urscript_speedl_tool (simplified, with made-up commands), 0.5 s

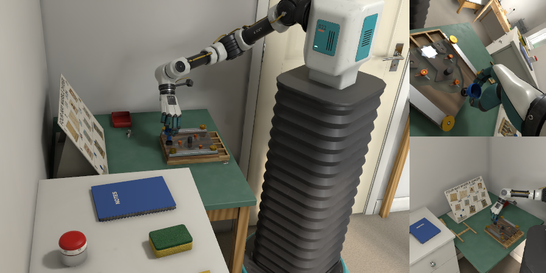R -83 882 1609, -17 98 -8, 43 0 -90, 35, tips 16 21 124, 24 71 126, 6 71 125, -10 43 56, -22 42 51. Base. Camera 978, 3 49 87, 100 -6 0

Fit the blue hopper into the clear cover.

speedl(in_tool([0.004, 0.002, 0.022, 0.00, 0.00, 0.00]), a=5)
rq_move(201)
set_thumb([0.000, 0.000, 0.000])
set_index([0.000, 0.000, 0.000])
set_middle([0.000, 0.000, 0.000])
set_ring([0.000, 0.000, 0.000])
set_little([0.000, 0.000, 0.000])
set_base([0.000, 0.000, 0.000])
